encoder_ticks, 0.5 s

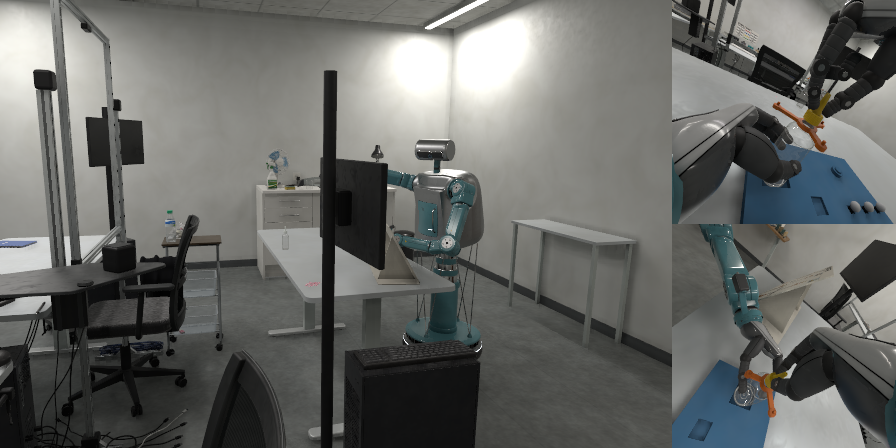R joints 119 40 -123 107 111 -31 -19, 489 -100 145, -1 0 -100, 32 95 0, 0, tips 14 36 124, 16 57 125, 7 45 62. L joints 32 17 -56 97 7 -21 98, 488 -98 58, 5 -94 -34, -100 -5 0, 27, tips 15 -26 124, 24 -68 125, 7 -68 125. Torso joints 238. Base. Camera 1636 2289 626, -37 -91 -17, -93 37 1
3399,2505,654,3266,3311,1698,1831,0,14,36,124,16,57,125,7,45,62,2407,2247,1408,3148,2133,1814,3162,27,15,-26,124,24,-68,125,7,-68,125,238,0,0,2048

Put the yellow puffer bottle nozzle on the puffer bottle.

3443,2498,614,3402,2773,1663,2646,0,18,43,122,17,51,123,7,45,62,2408,2246,1408,3150,2133,1810,3162,13,16,-36,122,23,-62,124,6,-64,123,237,0,0,2048
